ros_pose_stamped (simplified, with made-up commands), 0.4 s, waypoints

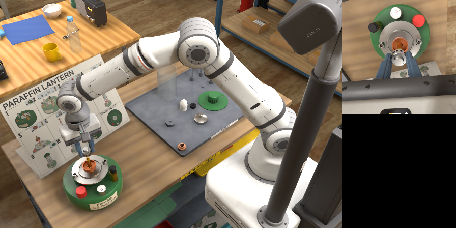R 426 464 201, -1 -1 -100, 14 99 -1, 27. Base. Camera -321 721 1074, 56 -45 -69, -63 -78 0
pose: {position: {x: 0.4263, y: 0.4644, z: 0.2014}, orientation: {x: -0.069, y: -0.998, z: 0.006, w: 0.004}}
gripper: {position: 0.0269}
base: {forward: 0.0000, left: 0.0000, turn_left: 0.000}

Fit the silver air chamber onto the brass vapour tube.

pose: {position: {x: 0.4258, y: 0.4658, z: 0.1957}, orientation: {x: -0.069, y: -0.998, z: 0.003, w: 0.004}}
gripper: {position: 0.0002}
base: {forward: 0.0001, left: 0.0000, turn_left: 0.000}
